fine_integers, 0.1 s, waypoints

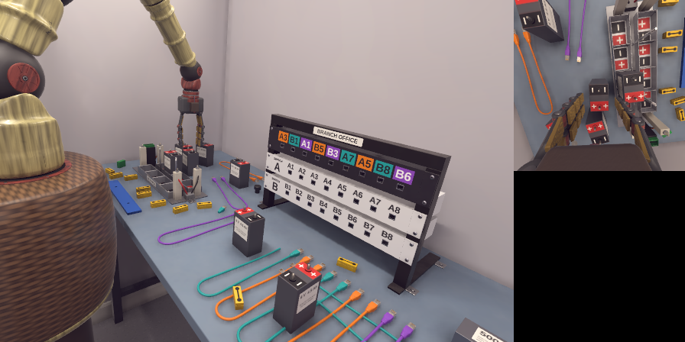R 630 207 139, 0 0 -100, -97 26 0, 64. Base. Camera -89 -748 440, 73 60 -33, 65 -75 9
62963,20717,13915,-19095,24928,37,6441,0,0,0

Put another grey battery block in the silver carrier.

62983,20688,12749,-19091,24928,44,6444,63,7,0
